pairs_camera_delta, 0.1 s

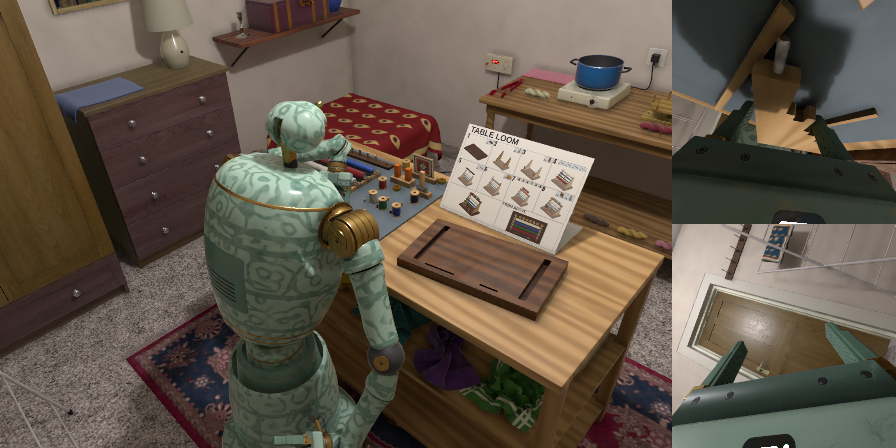R -162 554 1271, -91 -15 -38, -40 57 72, 110. L -10 -60 1789, -9 100 1, 96 9 -25, 82. Base. Camera 1767, -7 -83 -56

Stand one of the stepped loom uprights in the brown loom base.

R: position x=+0 y=+0 z=+0 | L: position x=+0 y=+0 z=+0 rotation rx=+0.1 ry=+0.0 rz=+0.0 grip=-40 | base forward=+0 left=+0 turn_left=+0.0
